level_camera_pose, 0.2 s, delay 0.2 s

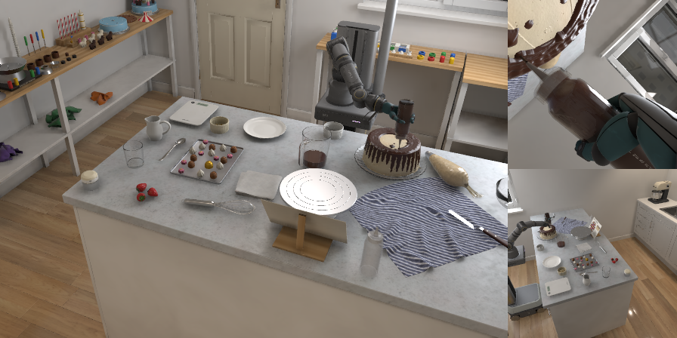R 597 915 1657, 28 4 -96, 96 0 28, 23, tips 13 22 103, 17 61 103, 4 54 104. Base. Camera 1162, 1 57 82, 100 -1 0
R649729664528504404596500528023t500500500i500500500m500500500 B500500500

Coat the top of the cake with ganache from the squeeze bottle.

R638729669528504404596500528008t503529489i500484497m500493498
